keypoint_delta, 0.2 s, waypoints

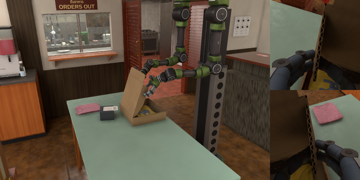R -44 568 1719, -76 63 -17, -17 6 98, 0, tips 0 -9 145, 12 7 146, -12 7 145. L 59 569 1471, -66 63 -41, -57 -6 82, 0, tips 0 8 145, 12 -7 146, -12 -7 146. Base. Camera 805, -1 34 94, 100 2 0

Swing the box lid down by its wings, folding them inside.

R512513509496488488494489488t500505498i500493497m500491497 L514512504489488503488489503t500494498i500506498m500512495 B500500500
